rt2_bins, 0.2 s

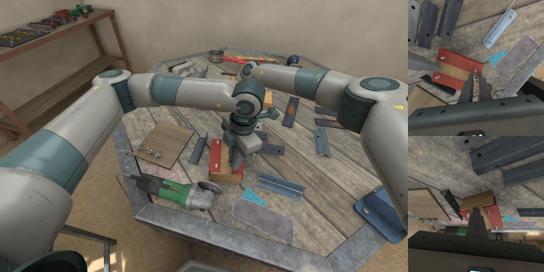R 607 20 77, -51 23 -83, -42 -91 0, 0. L 481 -15 102, 0 0 -100, -81 -58 0, 15. Base. Head 11 47. Camera 132 16 599, 67 13 -73, 20 -98 0

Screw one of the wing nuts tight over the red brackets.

0 128 128 128 128 128 128 255 131 123 126 128 128 128 254 128 128 128 128 128
